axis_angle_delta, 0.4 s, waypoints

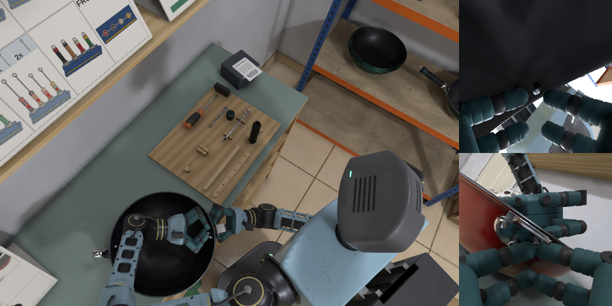R 319 167 64, 37 88 29, 67 -47 57, 0, tips 19 -7 109, 19 8 109, -19 5 109, -19 -7 116. L 292 171 95, -52 -82 -23, 59 -54 60, 13, tips 19 14 109, 19 -14 110, -19 -14 109, -19 14 109. Base. Camera 105 348 1090, 32 -34 -88, -60 -80 9

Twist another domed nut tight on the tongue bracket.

right position: 0.0 0.0 0.0; thumb: 0.0 0.4 -0.3; index: 0.0 -0.5 -0.4; middle: 0.0 -0.1 -0.1; ring: 0.0 0.2 -0.1
left position: 1.9 -0.8 0.3; rotation: 0.33 0.85 0.41 61.3; thumb: 0.0 0.0 0.0; index: 0.0 -0.1 0.0; middle: 0.0 0.0 0.0; ring: 0.0 0.0 0.0
base: 0.0 0.0 0.0
